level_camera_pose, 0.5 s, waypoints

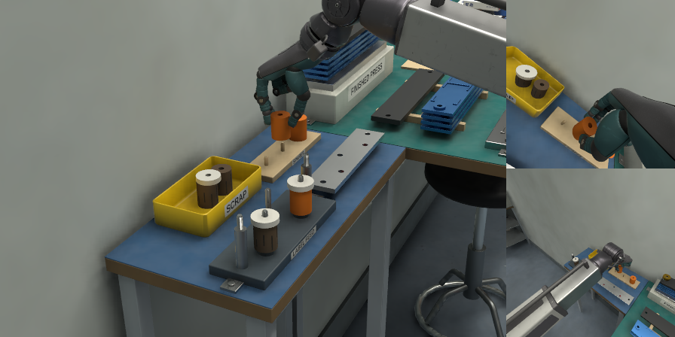R 29 488 1140, 0 100 1, -88 0 48, 23, tips 15 28 121, 24 67 123, 6 66 122, -8 28 68, -17 31 59. Base. Camera 575, -2 45 89, 100 4 0
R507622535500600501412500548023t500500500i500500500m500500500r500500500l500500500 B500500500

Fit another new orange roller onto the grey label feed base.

R504614507500600500412500548008t503526489i498485496m499488495r500500495l500501498
